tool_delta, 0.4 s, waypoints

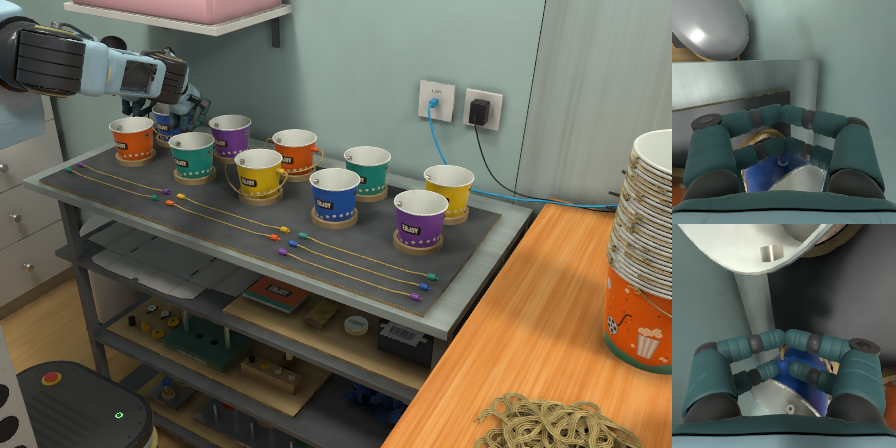R -369 636 1653, 17 86 48, -51 49 -71, 0, tips 19 -6 108, 19 7 108, -19 12 109, -19 -12 109. L -517 629 1740, 17 84 52, 48 -53 70, 0, tips 19 3 109, 19 -7 110, -19 -5 109, -19 6 109. Base. Camera 707, 0 50 87, 100 -1 0

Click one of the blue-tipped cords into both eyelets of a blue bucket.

R497500500500501499500t500501499i500498499m500498499r500502499 L496501500501500501500t500491492i500515486m500513489r500487489 B500500500
